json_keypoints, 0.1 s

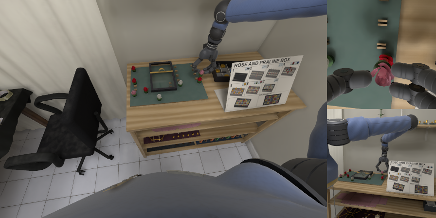R 797 -343 104, -1 8 -100, 1 -100 -8, 24, tips 0 -25 159, 15 22 160, -15 22 160. Base. Head -6 57. Camera 127 -15 717, 54 -5 -84, -10 -99 0
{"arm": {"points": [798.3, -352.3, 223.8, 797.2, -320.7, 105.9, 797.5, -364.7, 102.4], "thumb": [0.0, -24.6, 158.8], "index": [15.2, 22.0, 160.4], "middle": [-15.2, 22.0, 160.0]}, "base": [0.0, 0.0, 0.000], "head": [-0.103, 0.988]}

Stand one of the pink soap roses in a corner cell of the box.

{"arm": {"points": [825.0, -396.4, 222.4, 831.1, -369.5, 104.6, 824.3, -398.2, 101.5], "thumb": [0.0, -20.9, 157.5], "index": [15.2, 18.4, 159.3], "middle": [-15.2, 19.5, 159.1]}, "head": [-0.101, 0.988]}
